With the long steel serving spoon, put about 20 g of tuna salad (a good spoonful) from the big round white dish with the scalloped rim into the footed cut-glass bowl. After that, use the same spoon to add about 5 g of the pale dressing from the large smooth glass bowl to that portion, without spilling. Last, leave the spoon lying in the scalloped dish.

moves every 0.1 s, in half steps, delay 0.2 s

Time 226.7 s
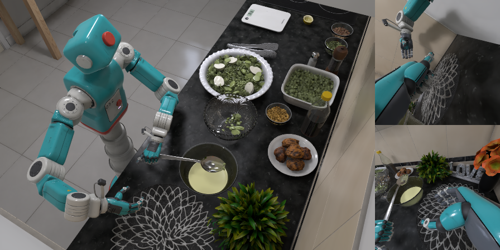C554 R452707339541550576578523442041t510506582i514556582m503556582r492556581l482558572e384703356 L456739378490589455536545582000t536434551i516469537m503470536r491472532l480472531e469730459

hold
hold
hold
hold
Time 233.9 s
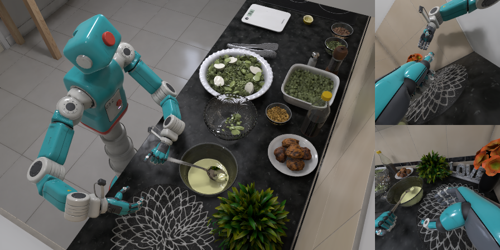C554 R452707339541550576578523442041t510506582i514556582m503556582r492556581l482558572e384703356 L458735376452573452505557582000t536434552i516469537m503470535r491472531l480472531e465734457

hold
hold
hold
hold
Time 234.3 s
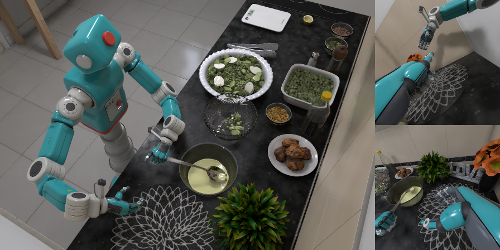C554 R452707339541550576578523442041t510506582i514556582m503556582r492556581l482558572e384703356 L458735376452573452505557582000t536434552i516469537m503470535r491472531l480472531e465734457

hold
hold
hold
hold
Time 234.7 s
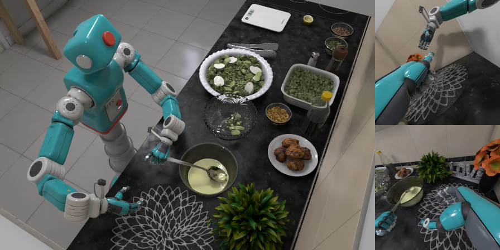C554 R452707339541550576578523442041t510506582i514556582m503556582r492556581l482558572e384703356 L458735376452573452505557582000t536434552i516469537m503470535r491472531l480472531e465734457

hold
hold
hold
hold
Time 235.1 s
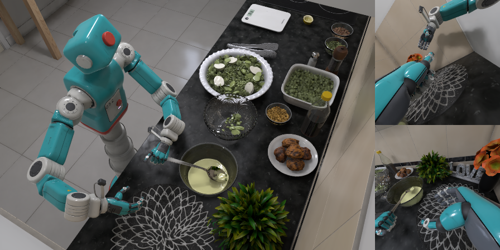C554 R452707339541550576578523442041t510506582i514556582m503556582r492556581l482558572e384703356 L458735376452573452505557582000t536434552i516469537m503470535r491472531l480472531e465734457

hold
hold
hold
hold
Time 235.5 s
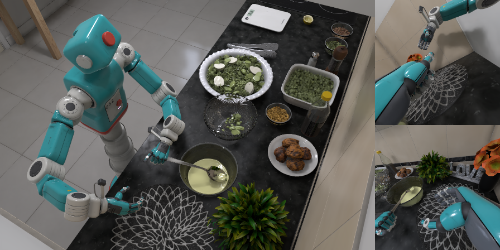C554 R452707339541550576578523442041t510506582i514556582m503556582r492556581l482558572e384703356 L458735376452573452505557582000t536434552i516469537m503470535r491472531l480472531e465734457

hold
hold
hold
hold
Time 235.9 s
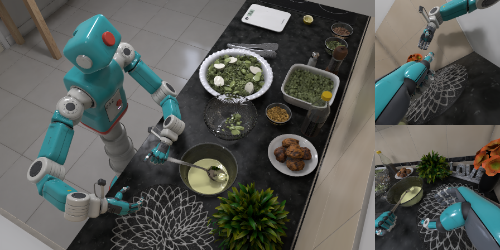C554 R452707339541550576578523442041t510506582i514556582m503556582r492556581l482558572e384703356 L458735376452573452505557582000t536434552i516469537m503470535r491472531l480472531e465734457

hold
hold
hold
hold
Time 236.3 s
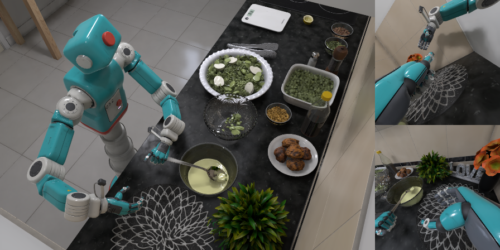C554 R452707339541550576578523442041t510506582i514556582m503556582r492556581l482558572e384703356 L458735376452573452505557582000t536434552i516469537m503470535r491472531l480472531e465734457

hold
hold
hold
hold
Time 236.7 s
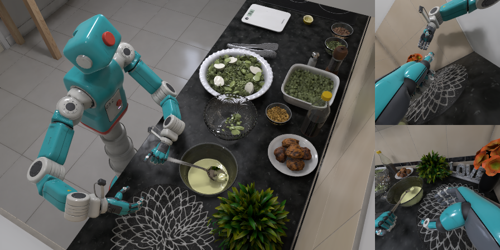C554 R452707339541550576578523442041t510506582i514556582m503556582r492556581l482558572e384703356 L458735376452573452505557582000t536434552i516469537m503470535r491472531l480472531e465734457

hold
hold
hold
hold
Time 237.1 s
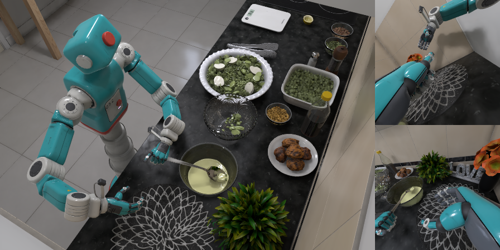C554 R452707339541550576578523442041t510506582i514556582m503556582r492556581l482558572e384703356 L458735376452573452505557582000t536434552i516469537m503470535r491472531l480472531e465734457

L495502503501500494500
L493506504499500486500
L493510506497500476500
L493514506495502468500
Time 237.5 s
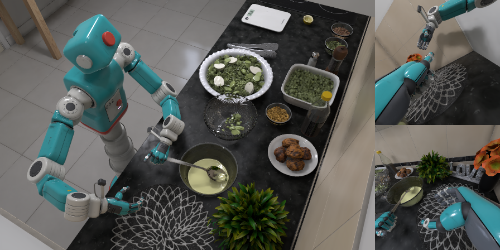C554 R452707339541550576578523442041t510506582i514556582m503556582r492556581l482558572e384703356 L458736376454575452507557582000t536434552i516469537m503470535r491472531l480472531e465734457

L493516506494502464500i500499499m500499499r500499500l501500500
L493516506494500464500
L495516505494500464500e505496505
L497510503495500468500m500498499
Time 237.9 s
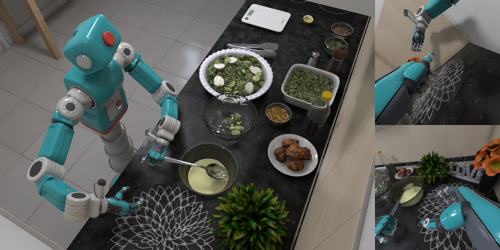C554 R452707339541550576578523442041t510506582i514556582m503556582r492556581l482558572e384703356 L457739376471581450520557580000t536434552i516469537m503470535r491472532l481472531e465734459

L495498503497500476500i500498499
L493486506496500484500
L491484506498500490500i500497499m500497499r500498498l499498498
L493486504r500497498
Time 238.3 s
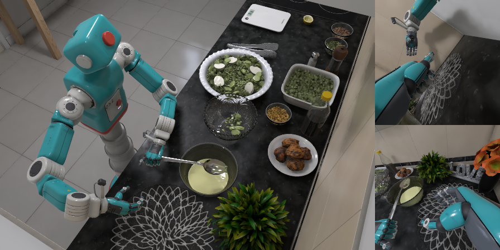C554 R452707339541550576578523442041t510506582i514556582m503556582r492556581l482558572e384703356 L457741376487584447530554578000t536434552i515469537m503470535r491472532l481473532e466734460

L495490503
L497494505500500498500
hold
hold
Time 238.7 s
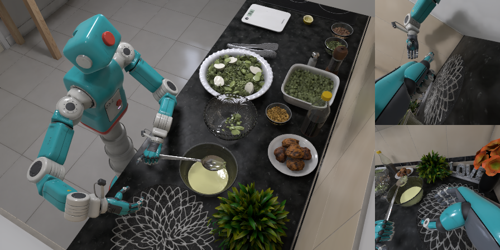C554 R452707339541550576578523442041t510506582i514556582m503556582r492556581l482558572e384703356 L456738376489584446532554578000t536434551i515469537m503470535r492472532l481472531e467733460

L498498502
hold
hold
hold
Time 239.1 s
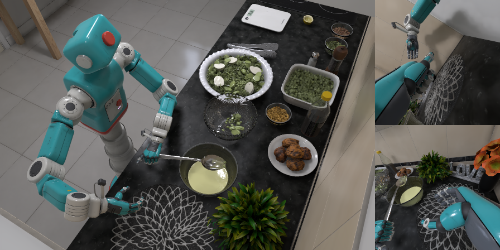C554 R452707339541550576578523442041t510506582i514556582m503556582r492556581l482558572e384703356 L456738376489584446532554578000t536434551i515469537m503470535r492472531l481472531e467733460

hold
hold
hold
hold
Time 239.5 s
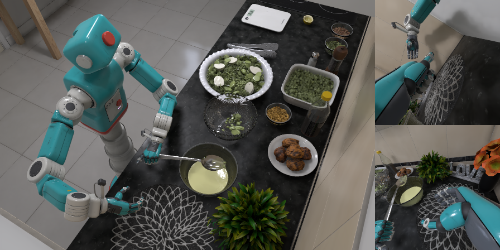C554 R452707339541550576578523442041t510506582i514556582m503556582r492556581l482558572e384703356 L456738376489584446532554578000t536434551i515469537m503470535r492472531l481472531e467733460

hold
hold
hold
hold
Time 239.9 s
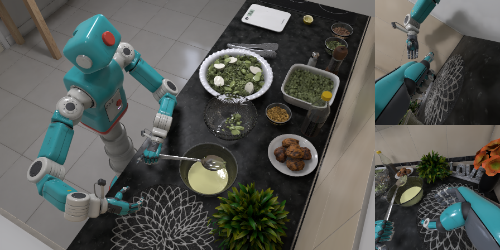C554 R452707339541550576578523442041t510506582i514556582m503556582r492556581l482558572e384703356 L456738376489584446532554578000t536434551i515469537m503470535r492472531l481472531e467733460

hold
hold
hold
hold
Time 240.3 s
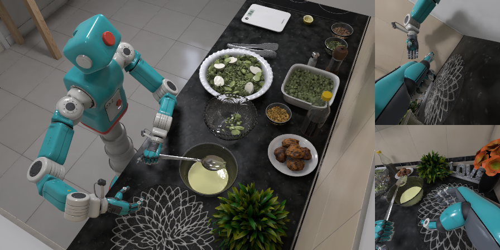C554 R452707339541550576578523442041t510506582i514556582m503556582r492556581l482558572e384703356 L456738376489584446532554578000t536434551i515469537m503470535r492472531l481472531e467733460

hold
hold
hold
hold
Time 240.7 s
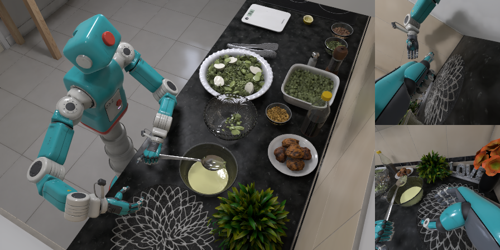C554 R452707339541550576578523442041t510506582i514556582m503556582r492556581l482558572e384703356 L456738376489584446532554578000t536434551i515469537m503470535r492472532l481472531e467733460

hold
hold
hold
hold
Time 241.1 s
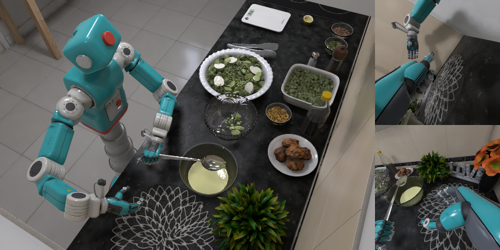C554 R452707339541550576578523442041t510506582i514556582m503556582r492556581l482558572e384703356 L456738376489584446532554578000t536434551i515469537m503470535r492472532l481472531e467733460

hold
hold
hold
hold
